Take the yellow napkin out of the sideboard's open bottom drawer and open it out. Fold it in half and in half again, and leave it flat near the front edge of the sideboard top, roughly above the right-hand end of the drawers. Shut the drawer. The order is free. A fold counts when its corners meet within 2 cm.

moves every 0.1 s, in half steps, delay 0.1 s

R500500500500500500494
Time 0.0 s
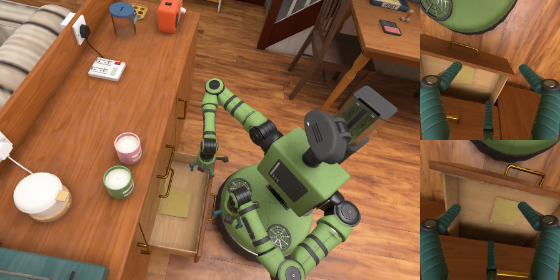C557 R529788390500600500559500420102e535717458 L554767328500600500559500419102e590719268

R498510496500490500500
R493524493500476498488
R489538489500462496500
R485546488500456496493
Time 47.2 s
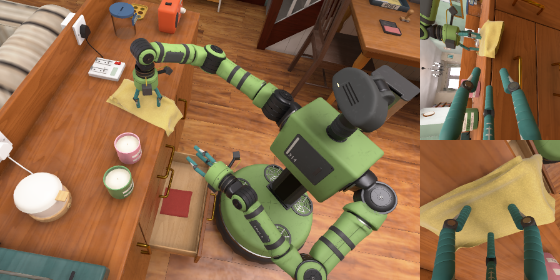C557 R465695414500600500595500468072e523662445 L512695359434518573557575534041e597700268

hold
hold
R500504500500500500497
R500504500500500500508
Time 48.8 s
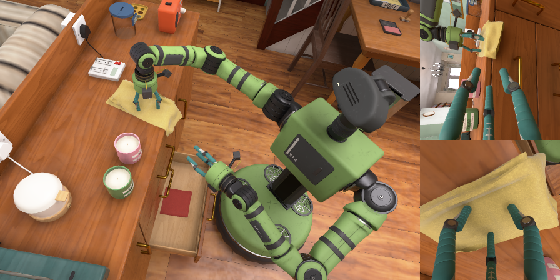C557 R463696412500600500597500477072e521662442 L512695359433518573557575534041e597700268

R484504484500452502497
R489504487500452502490
R491504491500452500490
R493504493500452500497e497492494
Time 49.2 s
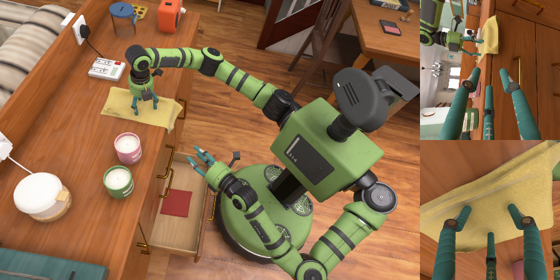C557 R461696409500600500600500504072e520662439 L512695359433518573557575534041e597700268

R494504497500452500500
R496504498500452502500
R496506502500452500500
R497506506500452500500
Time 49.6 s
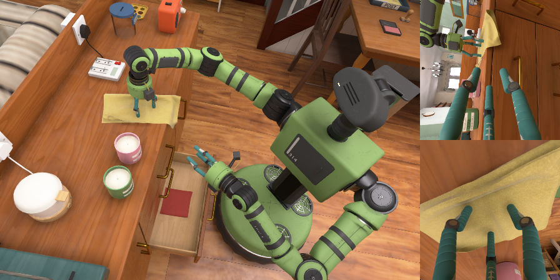C557 R460696408500600500594500533069e519661439 L512695359434518573557575534041e597700268

R497506510500452500500
R499506512500452502500
R499506512500452500500
R501506512500452500500
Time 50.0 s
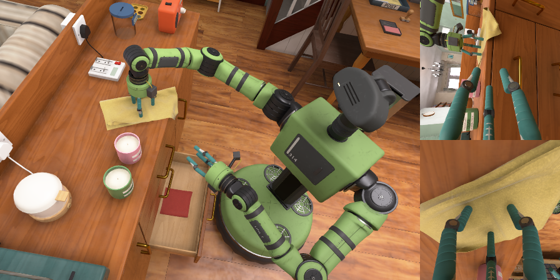C557 R460696409500600500582500557069e520661440 L512695359434518573557575534041e597700268

R499506512500452500500
R501506512500450500500
R501506510500450500500
R503506510500452500500
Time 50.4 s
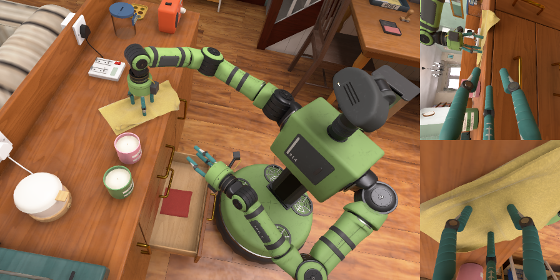C557 R461696411500600500564500577069e520661440 L512695359434518573557575534041e597700268

R503506508500452500500
R503506508500452500500
R503506506500450500500
R503506506500452500500
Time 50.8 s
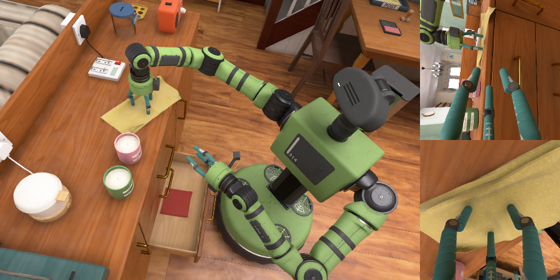C557 R461696412500600500544500590069e521662441 L512695359434518573557575534041e597700268

R503506506500460500500
R502506504500468500500
R500506504500480500500
hold
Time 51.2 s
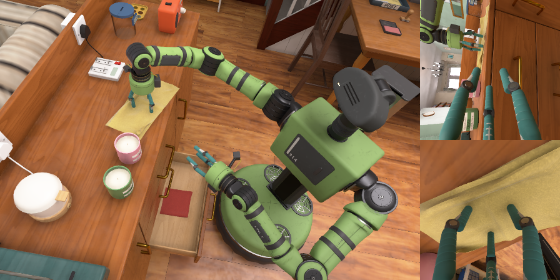C557 R462696412500600500522500598069e521662442 L512695359434518573557575534041e597700268

hold
hold
R498480498500500500496
R495456487500500500490e492474479
